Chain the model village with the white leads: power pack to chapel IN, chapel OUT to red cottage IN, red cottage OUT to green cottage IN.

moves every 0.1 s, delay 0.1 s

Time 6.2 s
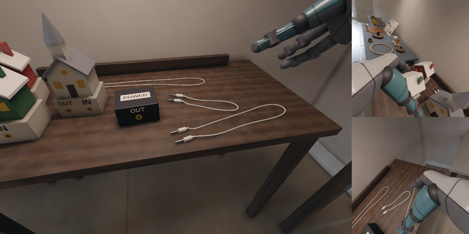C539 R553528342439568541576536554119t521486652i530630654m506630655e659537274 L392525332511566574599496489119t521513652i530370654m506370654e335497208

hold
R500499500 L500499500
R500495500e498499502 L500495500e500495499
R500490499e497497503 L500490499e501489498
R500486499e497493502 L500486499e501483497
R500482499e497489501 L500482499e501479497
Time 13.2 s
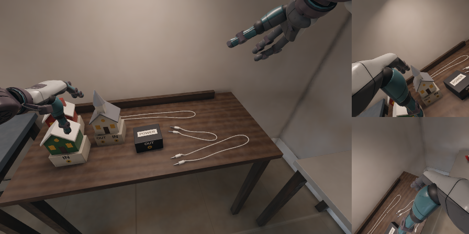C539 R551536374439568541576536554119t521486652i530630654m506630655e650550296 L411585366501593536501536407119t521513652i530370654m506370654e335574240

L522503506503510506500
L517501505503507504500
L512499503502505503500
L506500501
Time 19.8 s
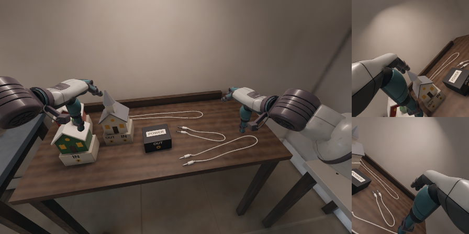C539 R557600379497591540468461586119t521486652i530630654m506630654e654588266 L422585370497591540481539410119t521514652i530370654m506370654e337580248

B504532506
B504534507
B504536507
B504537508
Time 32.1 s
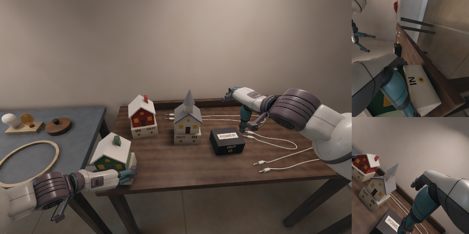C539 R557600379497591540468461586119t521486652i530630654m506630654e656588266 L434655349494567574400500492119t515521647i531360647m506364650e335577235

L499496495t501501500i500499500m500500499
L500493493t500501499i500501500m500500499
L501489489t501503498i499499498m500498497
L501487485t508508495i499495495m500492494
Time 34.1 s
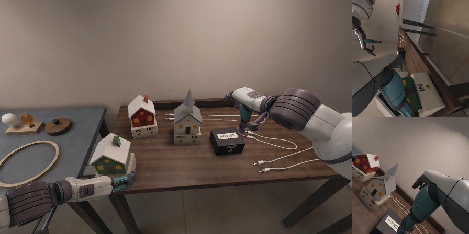C539 R557600379497591541468461586086t521486652i522629653m508555601e656588266 L435643336493567574400500491119t521536639i530350639m505349640e331568226

Rm500499493
Rm500500495
hold
hold
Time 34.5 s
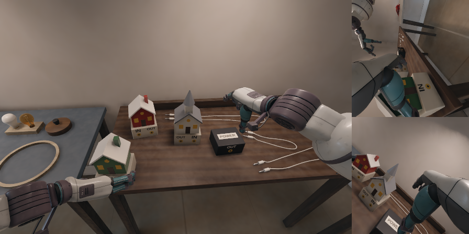C539 R557600379497591541468461586085t521486652i522629653m508554593e656588266 L435643336493567574400500491119t521536639i530350639m505349640e331568226

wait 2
R508508506497499502500t500501500i500492502
R517516513494499503500t500505501i500488502
R524523519491498505500t500508501i500486501
R527526522489498506500t500510501i500488500
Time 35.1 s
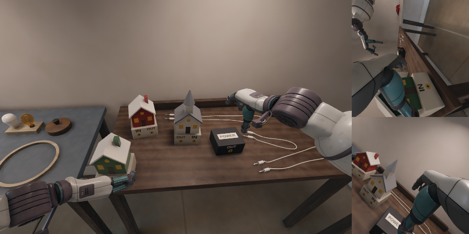C539 R562605383494593535468465588078t522489652i522620655m508554593e657587265 L435643336493567574400500491119t521536639i530350639m505349640e331568226

R531529524489498507500t500510500i500490500
R533530525489498507500t500511500i500490499
R534531525488497507500t500511500i500489494
R533532524489497507500t500511500i501489488
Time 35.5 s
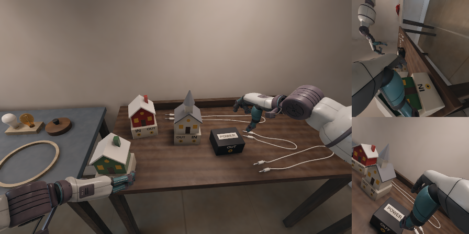C539 R574617392483597518467477592057t522502653i522606654m508554593e658584265 L435643336493567574400500491119t521536639i530350639m505349640e331568226

R533532524490498507500t500510497i502490484
R533534524490498506500t501511491i503491487
R532534524491498506500t502511483i502491492
R532534524492498506500t502509483i501495497
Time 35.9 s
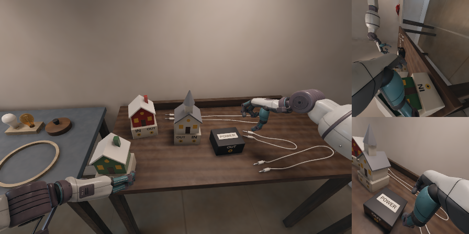C539 R588632402473596502465488593036t523517648i525592637m508554593e655587271 L435643336493567574400500491119t521536639i530350639m505349640e331568226

R532534523492498506500t501508488
R531534523492498506500t500509495i500497500
R530535523493498505500t499500502i500498500
R528536522494499504500t500505501i501492497m500500497
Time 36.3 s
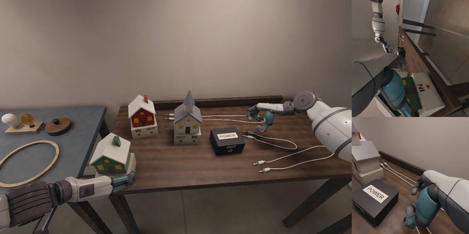C539 R601646411463592489463496593023t524528633i525587635m508554593e646594281 L435643336493567574400500491119t521536639i530350639m505349640e331568226

R520536519495499503500t500498499i500499500m501500500
R511535516497499502500t501502498m500500501
R503530513t500503499
R499524509t501506499i501495499m500500499
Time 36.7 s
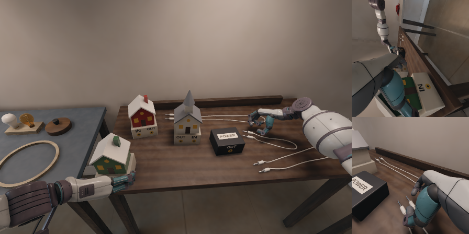C539 R609661419458589483461499592021t524528633i525585635m509554593e633599294 L435643336493567574400500491119t521536639i530350639m505349640e331568226

R499513504t500501500i500500501m499500500
R500504501t500501500i500499500m500500501
Ri500503501m500500501
R500500500i500501500
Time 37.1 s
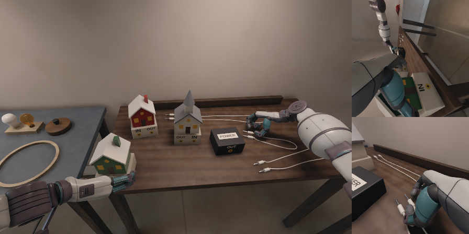C539 R608666421459589483461500592017t524531633i526583635m508554593e628601298 L435643336493567574400500491119t521536639i530350639m505349640e331568226

Ri500501500
Lt500498502i500502503m500501501
Lt501492506i500509509m500506505
Lt501485510i500514511m500513510
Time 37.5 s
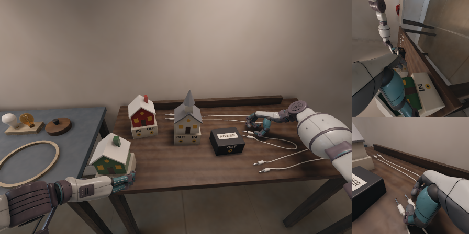C539 R608666421459590483461500592017t524532633i526584635m508554593e628601298 L435643336493567574400500491119t521535639i530350639m505349640e331568226

Lt500481511i500519512m500518513
hold
Lt501492504m500509505
Lt500497501
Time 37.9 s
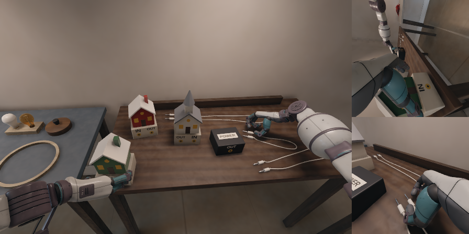C539 R608666421459590483461500592017t524532633i526584635m508554593e628601298 L435643336493567574400500491119t521516651i530368653m506367654e331568226

hold
hold
R500502501499501500500
R499504503
R499505504500502500500
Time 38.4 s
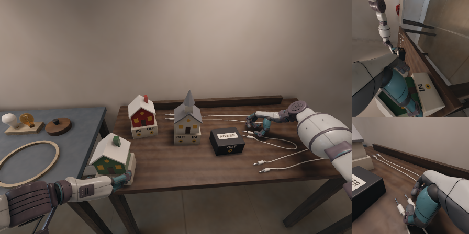C539 R608666421459590483462500593017t524532633i526584635m508554593e628601298 L435643336493567574400500491119t521514652i530371654m506369654e331568226

R499505504500502500500
R499505502
R499505502500501500500
R500506502
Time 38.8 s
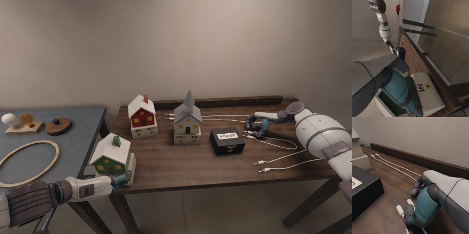C539 R608668422458589483464501593017t524532633i526584635m508554593e627601299 L435643336493567574400500491119t521514652i530371654m506369654e331568226

R499506501500501500500
R499505501
R500506500
R500506500
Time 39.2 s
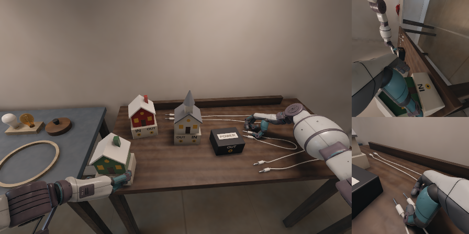C539 R608671423458589484465501594017t524532633i526584635m508554593e625602300 L435643336493567574400500491119t521514652i530371654m506369654e331568226

R500506500
R500506500
R500500500
hold
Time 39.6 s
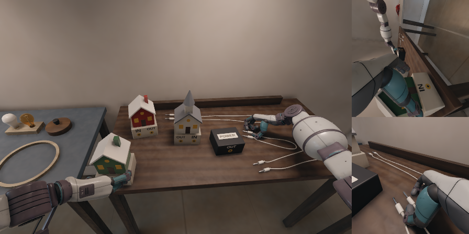C539 R608672423458589484465500594017t525532633i526584635m508554593e624603301 L435643337493567574400500491119t521514652i530371654m506369654e331568227

Rt499500500
hold
hold
hold
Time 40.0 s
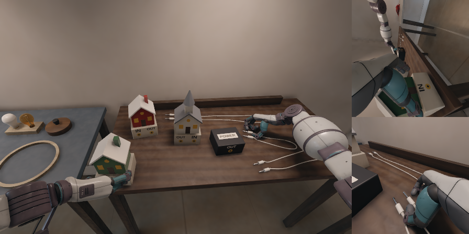C539 R608672423458589484465501594017t524532633i526584635m508554593e625602300 L435643336493567574400500491119t521514652i530371654m506369654e331568226

hold
Rt500504500i500496500
Rt500505500i500495500
hold
Ri501495500
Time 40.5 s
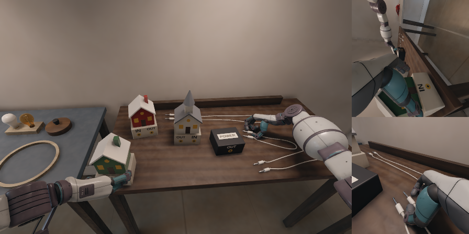C539 R608672423458589484465501594013t524534633i526582635m508554593e625602300 L435643336493567574400500491119t521514652i530371654m506369654e331568226

Ri501495500
Rt500501500i501495500
Rt500502500i500495500
Rt500503500i500495500
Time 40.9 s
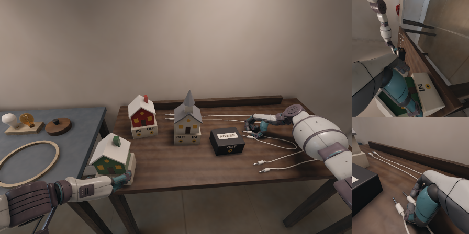C539 R608672423458589484465501594008t524537633i527576635m508554593e625603300 L435643336493567574400500491119t521514652i530371654m506369654e331568226

R500501500t500504500i500495500
Rt500499500i500499500
R499502500t500501499i500499499m500500498
Rt500502499i501498498m500499496
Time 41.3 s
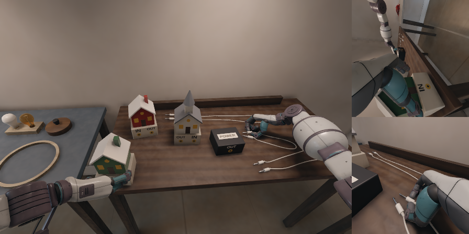C539 R608672423458589484465500594003t524539633i527572636m508554593e625603300 L435643336493567574400500491119t521514652i530371654m506369654e331568226

R500501500t500504499i501496498
Rm500500496
Rm500500496
Rm500500496
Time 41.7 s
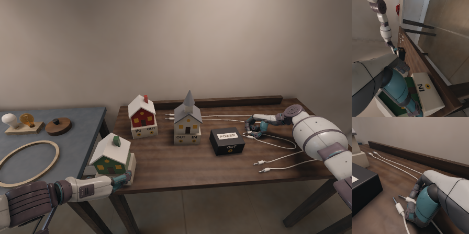C539 R608672423458589484465501594001t524540632i528570634m509554589e625603300 L435643336493567574400500491119t521514652i530371654m506369654e331568226

Rm500500496
Rt500503500m500500496
Lt500497501i500501500m500501500
R500498500t501508497i501493497m500501498 L502500500t500491501i500504501m500504500
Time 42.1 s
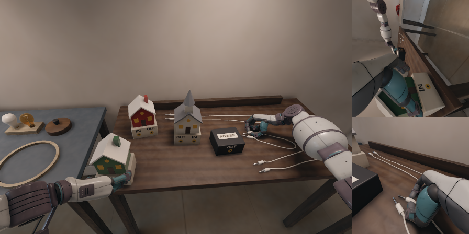C539 R608672423458589484465501594001t524540632i528570635m509554584e625603300 L435643336493567574400500491119t521514652i530371654m506369654e331568226

R499494500t502515493i502487493 L506500501499500500500t500488501i500507500m500508500
R500487500t503516492i503485492m500501498 L512499501498499500500t500487500i500506499m500510500
R501479500500501500500t502511496i502490495m500501497 L517499501498498499500t500489500i500507499m500511500
R502481500501505500500t501507498i501492497 L523498502497498499500t500489500i500508499m500511500
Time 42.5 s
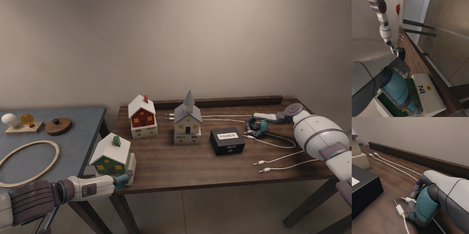C539 R607670423458590484465501594000t524543632i527569635m509555582e626602299 L436643337493568573400500491107t521504653i530378656m506375654e332570228

R502490500502510500500m500501498 L529498503496498499500t500489500i500509500m500511500
R504499500503514500500t502509497i502491496 L536497504495497499500t500489500i500510500m500511500
R503502501504516501500i502491495 L542497505494497499500t500488500i500511500m500511500
R503503500505518500500t502509496 L545496508494497499500t500489500i500511500m500511500
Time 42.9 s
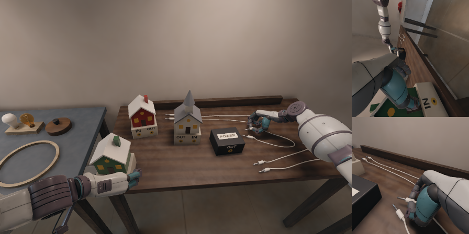C539 R608664423457590492478498597000t524542633i527569635m509556579e632603292 L449643338492572569401501487078t521489653i530390654m506390654e337582235

R502503498505518500500t502511495i502489494 L546496511494496499500t500491500i500511500m500511500
R501502496505518499500t502513494i502487493 L546496514494496498500t500499500i500511500m500511500
R500502495505518499500t503515493i503486491 L545496516494496498500t500499500i500505500m500505500
R498502493505518499500t503517492i503484490e514499477 L544495519494497498500t500499500i500504500m500504500
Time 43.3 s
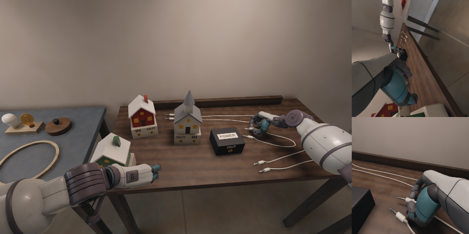C539 R609665423458590509504492600000t524543633i528569636m509556579e639605280 L469641342490578561402501482054t521478653i530404654m506404654e349600251

R497502491504518499500t504518491i504482489 L543495521495497498500t500497500i500502500m500502500
R497501489504518498500 L542494523495497498500t500501500i500501500m500501500
R498502487504518498500 L541495524495497499500t500493499i500506499m500503499
R499500486504518498500 L540493526496497499500t500499500i500501500m500501500
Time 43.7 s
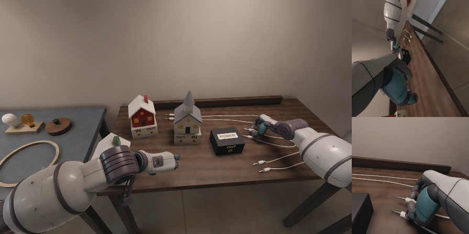C539 R608666421463590523526486596000t524543633i527569636m509556579e643607271 L485640349489583555403502477049t521477653i530408654m506408654e367612270

R500500484503519497500 L540493527496497499500t500496500i500502500m500501500e542509539
R502501481503519497500 L540493527496497498500t500501501i500497501m500499501e541506537
R502501479503519497500 L539492526497497498500
R503501477503519497500 L539492525498497499500
